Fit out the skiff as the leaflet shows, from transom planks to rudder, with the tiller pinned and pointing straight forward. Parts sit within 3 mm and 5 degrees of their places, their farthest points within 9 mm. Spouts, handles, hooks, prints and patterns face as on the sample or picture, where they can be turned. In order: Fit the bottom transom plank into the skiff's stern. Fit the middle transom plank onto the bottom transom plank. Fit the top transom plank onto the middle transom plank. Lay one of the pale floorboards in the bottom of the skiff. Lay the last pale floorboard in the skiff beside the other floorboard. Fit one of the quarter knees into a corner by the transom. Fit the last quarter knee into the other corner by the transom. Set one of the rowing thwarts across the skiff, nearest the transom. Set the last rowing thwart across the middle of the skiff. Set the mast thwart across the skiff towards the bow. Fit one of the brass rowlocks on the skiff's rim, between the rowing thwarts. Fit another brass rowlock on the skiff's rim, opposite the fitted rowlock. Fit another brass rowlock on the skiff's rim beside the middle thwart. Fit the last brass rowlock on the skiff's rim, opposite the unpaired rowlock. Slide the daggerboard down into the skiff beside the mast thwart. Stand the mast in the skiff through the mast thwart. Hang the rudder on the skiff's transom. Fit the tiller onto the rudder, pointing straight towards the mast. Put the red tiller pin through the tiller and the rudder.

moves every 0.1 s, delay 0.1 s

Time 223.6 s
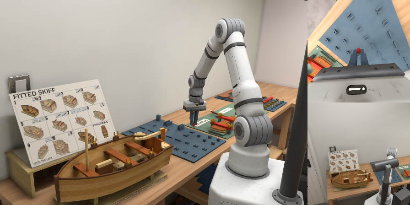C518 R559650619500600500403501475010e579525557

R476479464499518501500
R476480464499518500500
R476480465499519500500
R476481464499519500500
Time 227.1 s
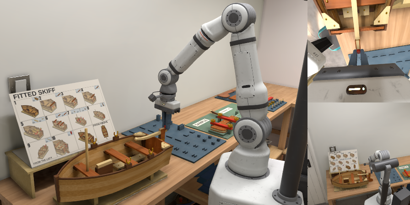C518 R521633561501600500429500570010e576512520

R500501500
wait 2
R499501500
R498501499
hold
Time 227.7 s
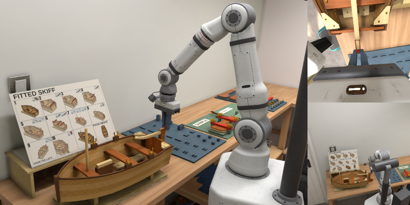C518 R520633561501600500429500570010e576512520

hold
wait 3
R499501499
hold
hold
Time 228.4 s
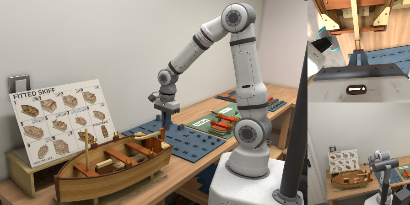C518 R520633560501600501429500570010e576512520

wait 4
R500500500
hold
hold
hold
R500500500500500500514
hold
hold
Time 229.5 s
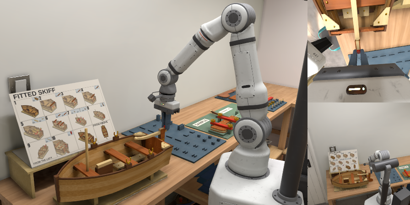C518 R520633560501600500429500570014e576512520

hold
hold
hold
R500489500
R500476500500500500540
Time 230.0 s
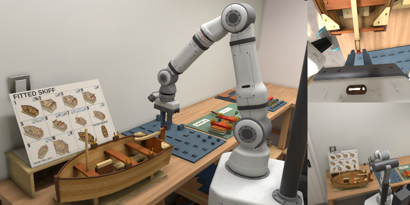C518 R520633560501600500429500570024e576512520

R500465500500500501540
R500461500500500500540
R500466500500500500535
R500476500
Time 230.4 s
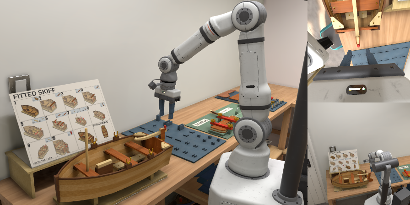C518 R520618560500600501429500570048e583510515

R500488500
R500496500
hold
hold
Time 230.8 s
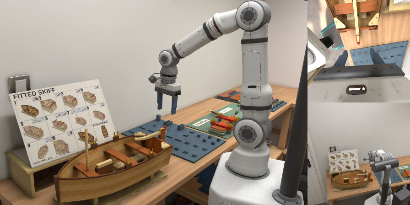C518 R520613560500600501429500570070e586510513

hold
hold
hold
hold
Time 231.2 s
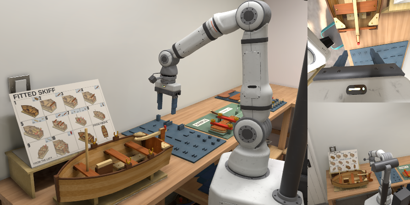C518 R520613560500600501429500570070e586510513

hold
hold
hold
hold
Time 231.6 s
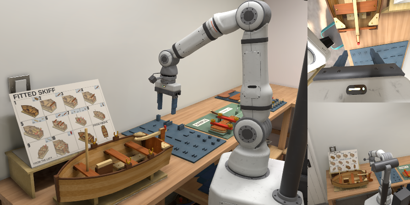C518 R520613560500600501429500570070e586510513

done
